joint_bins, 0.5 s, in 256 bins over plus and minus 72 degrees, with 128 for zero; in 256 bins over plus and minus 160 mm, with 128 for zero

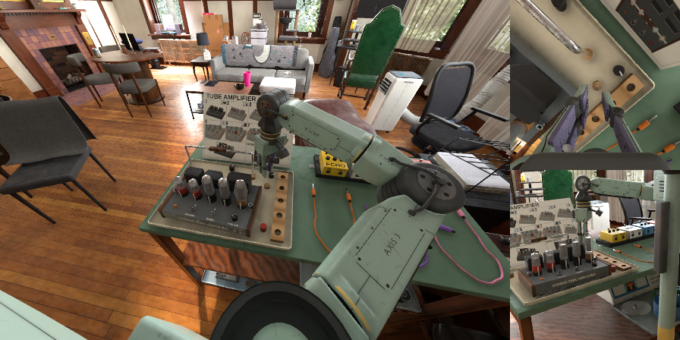R joints 39 98 -77 107 -78 98 -161, 682 133 105, 2 4 -100, 78 -63 -1, 22. Torso joints 602. Base. Camera 234 26 536, 69 23 -69, 32 -95 0

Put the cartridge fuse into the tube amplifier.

128 126 125 129 125 125 128 46 128 128 128 128
